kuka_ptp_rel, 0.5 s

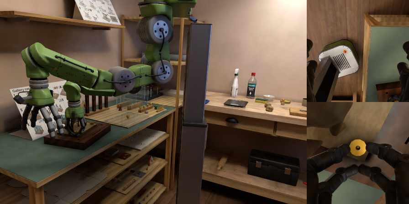R joints -36 17 19 61 130 124 -23, 484 58 887, 3 -12 -99, -97 -25 0, 20, tips 17 -17 146, 18 19 146, -18 7 143, -18 -6 142. L joints 35 -9 77 45 120 148 -119, 440 450 1045, 0 0 -100, 92 -39 0, 126, tips 18 74 147, 18 -74 147, -18 -74 147, -18 74 147. Torso joints 824. Base. Camera -18 1244 1356, 8 -97 -23, -99 -10 4

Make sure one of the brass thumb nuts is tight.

R: PTP_REL {A1 -0.32, A2 -2.76, A3 2.10, A4 1.60, A5 -0.14, A6 -0.32, A7 -10.09}
R: GRIP(23.0)
R: SET_thumb({thumb_x 0.2, thumb_y -2.6, thumb_z 0.6})
R: SET_index({index_x 0.0, index_y 2.0, index_z -0.3})
R: SET_middle({middle_x 0.0, middle_y 7.9, middle_z 1.9})
R: SET_ring({ring_x 0.0, ring_y -8.9, ring_z 1.9})
L: PTP_REL {A1 0.00, A2 -0.12, A3 0.12, A4 0.05, A5 -0.04, A6 0.05, A7 -0.04}
